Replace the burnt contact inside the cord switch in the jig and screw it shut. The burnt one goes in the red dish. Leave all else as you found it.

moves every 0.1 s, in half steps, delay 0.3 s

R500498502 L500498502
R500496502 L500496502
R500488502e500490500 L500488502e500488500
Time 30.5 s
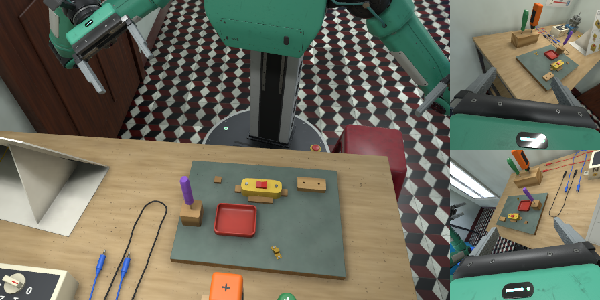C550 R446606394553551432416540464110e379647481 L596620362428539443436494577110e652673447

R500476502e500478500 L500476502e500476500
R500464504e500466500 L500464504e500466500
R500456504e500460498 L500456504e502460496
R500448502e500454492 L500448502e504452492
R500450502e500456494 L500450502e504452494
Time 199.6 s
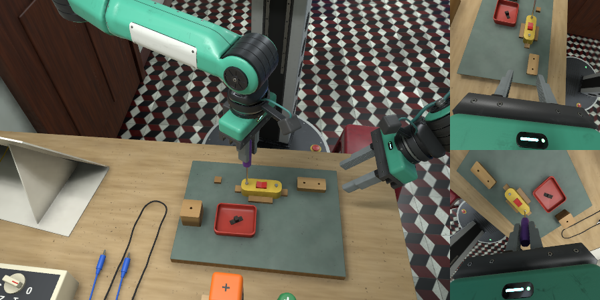C550 R505633362500600500431500428016e429570414 L554646358434575508511500599046e661585411

R498500504500618500500
R498500504500618500500
R498500504500616500500
R498500504500616500500
R500500504500618500500e508528504
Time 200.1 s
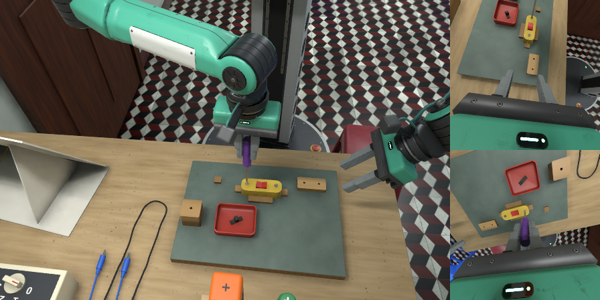C550 R505633362500600500405500531016e429573415 L554646358434575508511500599046e661585411

R500500504500618500500
R500498504500604498500
R500492504500532498500
R500486502500452498500
R500488502500406500500
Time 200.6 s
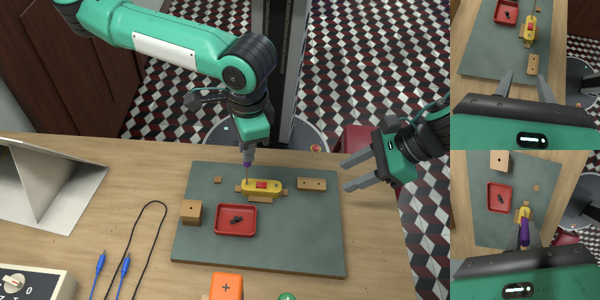C550 R505633362499600500484500599016e430579416 L554646358434575508511500599046e661585411

R498494504500388500500
R498498504500384500500
R498498502500384500500
R500498504500382498500
R500498504500382498500
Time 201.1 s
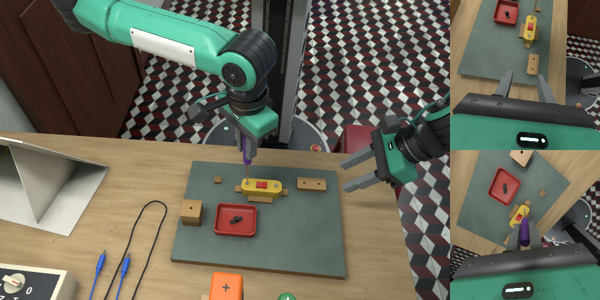C550 R505631362500600501431499572016e429576416 L554646358434574508511500599046e661585411

R498498504498382500500
R498496504498382498500
R498498504500382498500
R498500502500382500500
R500500502500382500500
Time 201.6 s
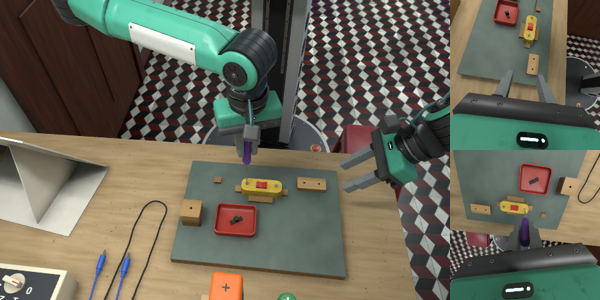C550 R505631362499600500402499481016e429572415 L554646358434575508511500599046e661585411

R500498504500382500500
R500500504500382500500
R498500504500390498500
R498498502500432498500
R498498502500476500500
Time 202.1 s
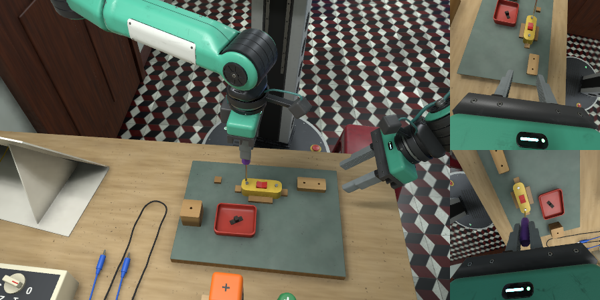C550 R505631363499600500486500401016e428568414 L554646358434574508511500599046e661585411

hold
hold
R500498504500506500500
R500500502500512500500
R502502502
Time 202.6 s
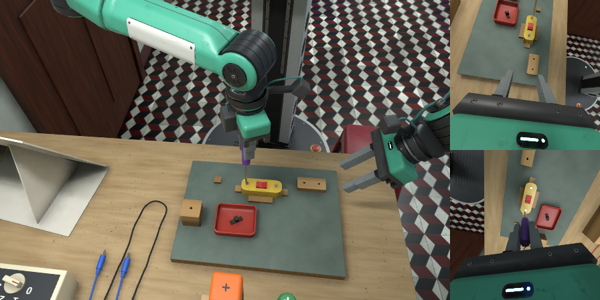C550 R505632362500600500528500404016e428567414 L554646358434575508511500599046e661585411

R502500500
R502498498
R502500498500504500500
R498500504498520500500
R496500506498542500500
